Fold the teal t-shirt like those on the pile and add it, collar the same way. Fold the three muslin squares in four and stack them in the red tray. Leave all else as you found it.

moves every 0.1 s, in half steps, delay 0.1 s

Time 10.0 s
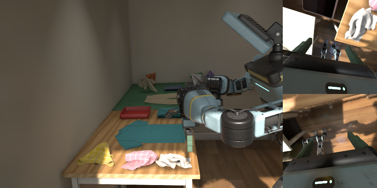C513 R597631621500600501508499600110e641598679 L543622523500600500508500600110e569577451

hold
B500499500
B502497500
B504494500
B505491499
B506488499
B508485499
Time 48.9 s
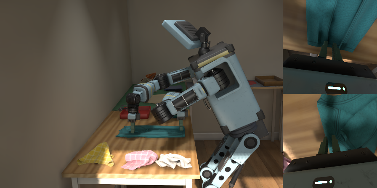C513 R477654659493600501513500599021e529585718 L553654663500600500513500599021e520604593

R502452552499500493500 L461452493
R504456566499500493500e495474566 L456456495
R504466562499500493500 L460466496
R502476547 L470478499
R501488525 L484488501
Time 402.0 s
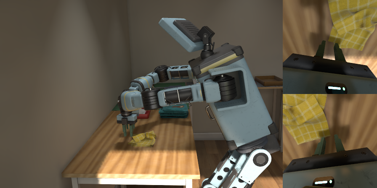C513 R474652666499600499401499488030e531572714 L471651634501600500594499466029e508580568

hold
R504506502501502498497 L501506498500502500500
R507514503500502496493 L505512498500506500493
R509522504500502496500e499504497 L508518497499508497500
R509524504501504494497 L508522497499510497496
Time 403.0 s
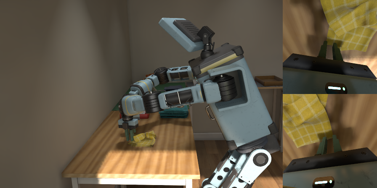C513 R477660667505600499400505492020e530576712 L474659633504600499590496457019e509586569

R500510500 L500508500
hold
hold
L502500501
hold
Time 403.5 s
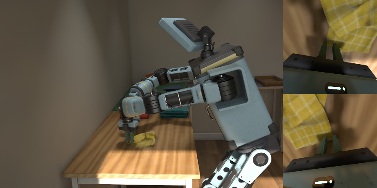C513 R477662667505600500400505492020e530577711 L474661633504600499590496457019e510586569

hold
R498504499 L500504500
R498506499 L499506502
R498508499 L499508502
R496508498 L499508502
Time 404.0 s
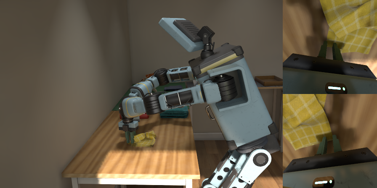C513 R476663667505600500400505492020e530578711 L473662634504600499590496457019e510587570

R496508498 L502508501
R498506499 L502506501
hold
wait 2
L500506500
R498506499500500500496 L497506501498500499496
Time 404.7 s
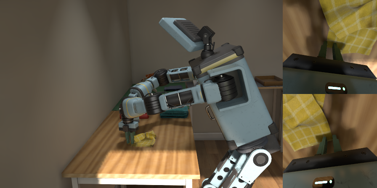C513 R476664667505600500400505492020e530578710 L474662634503600499590497458019e510587571

R496506500
R496506500498500499492 L497506501500500500497
R496506500 L495506502
R496506500500500500497 L495506502501500498497
hold
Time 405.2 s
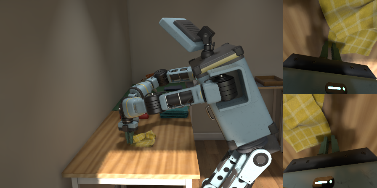C513 R475664667505600499400505492007e529579709 L473662634504600499590496458008e511587572

R496506500500500500497 L497506501500500500497
L495506502
R496506498500500500507 L497504501500500500507
hold
L498504499
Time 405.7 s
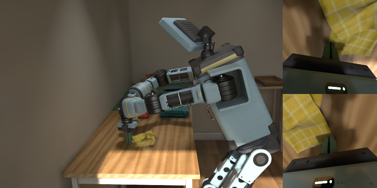C513 R474664666505600500400505492004e529579709 L472662635503600499591497458004e511587573

R500506500500500500495 L498504499500500500495
hold
hold
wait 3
R500500500 L498500499
R499494502 L498494499
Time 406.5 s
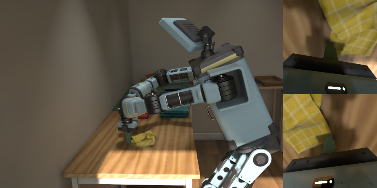C513 R474664666505600500400505492000e529579709 L472662635503600499591497458000e511587573

R499486502 L500486500e494484499
R500480500500496500510 L500480500500496500510
R502480501499488502507 L498478495500484500507
R499482502498480504509 L499480488499472502509
R498484504500476504500e501484507 L498478481499466502500
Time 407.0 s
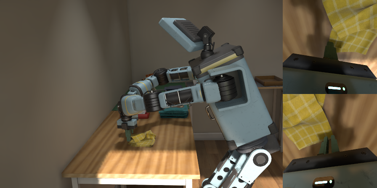C513 R474659667503600499401503483005e530576711 L471657634503600499595497468000e509584570

R498484504500474504507 L499478475501464503513
R498486504499474506500 L499482475501464503500
R501490503497474505500 L499486475499464502510
R502494501499470502500 L500490478500464500500
R500496500501466503504 L499492479500466500500
